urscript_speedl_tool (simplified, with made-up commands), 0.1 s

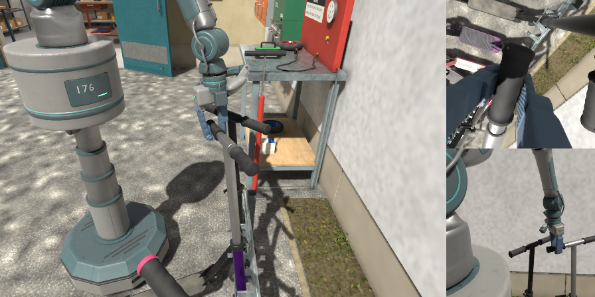R -6 395 720, 10 99 -7, 93 -7 36, 27. Camera 1334, 0 53 85, 100 0 0

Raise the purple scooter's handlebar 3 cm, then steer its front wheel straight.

speedl(in_tool([0.000, 0.000, 0.000, 0.00, 0.00, 0.00]), a=5)
rq_move(254)
